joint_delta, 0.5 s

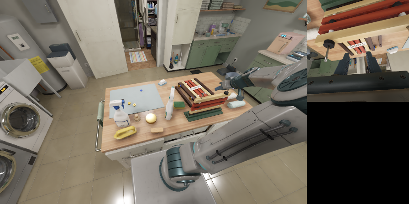R joints 102 25 51 105 12 34 -58, 403 -435 272, 57 -10 -81, 15 99 -1, 39. Torso joints 595. Base. Head -14 48. Camera 0 131 725, 65 -16 -74, -24 -97 0

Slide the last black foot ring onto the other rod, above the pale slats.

R468380560551547536537500 B500500500
